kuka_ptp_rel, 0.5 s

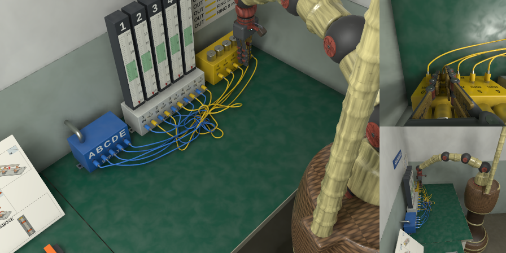R joints 3 71 11 43 -1 55 -26, 834 -44 58, -1 -1 -100, -41 91 -1, 12. Torso joints 330. Base. Camera -396 584 1186, 64 -20 -74, -36 -93 -6

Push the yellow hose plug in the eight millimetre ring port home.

PTP_REL {A1 0.05, A2 -0.01, A3 0.00, A4 0.01, A5 0.21, A6 0.01, A7 -0.12}
GRIP(27.1)
